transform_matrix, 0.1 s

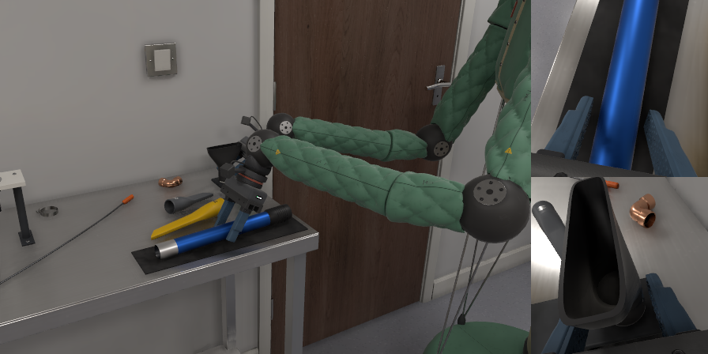R 881 212 35, 63 60 -50, 69 -73 0, 51. L 773 524 22, 34 39 -86, 75 -66 0, 51. Camera 404 1540 604, 24 -89 -38, -96 -26 1
right matrix: 0.365 0.688 0.627 0.881 0.343 -0.725 0.597 0.212 0.866 -0.003 -0.501 0.035; gripper: 0.051
left matrix: 0.567 0.752 0.337 0.773 0.643 -0.659 0.390 0.524 0.515 -0.005 -0.857 0.022; gripper: 0.051

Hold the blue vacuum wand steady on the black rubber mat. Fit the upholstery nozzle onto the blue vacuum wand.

right matrix: 0.366 0.688 0.627 0.881 0.343 -0.726 0.596 0.212 0.865 -0.003 -0.501 0.035; gripper: 0.011
left matrix: 0.567 0.752 0.337 0.774 0.643 -0.659 0.390 0.525 0.515 -0.004 -0.857 0.023; gripper: 0.011
